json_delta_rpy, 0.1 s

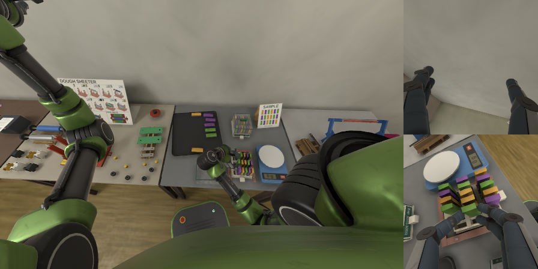R 328 -271 75, -21 -64 -74, -86 49 -17, 21, tips 0 -20 145, 12 20 147, -12 16 146. L 714 346 728, 94 17 28, 26 16 -95, 126, tips 0 75 145, 12 -74 147, -12 -74 147. Base. Head -14 57. Camera 102 -16 781, 53 -13 -84, -24 -97 0

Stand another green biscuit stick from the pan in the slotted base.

{"right": {"grip": 0.16, "thumb": {"thumb_x": 0.0, "thumb_y": -2.0, "thumb_z": 0.0}, "index": {"index_x": 0.0, "index_y": 2.0, "index_z": 1.0}}}
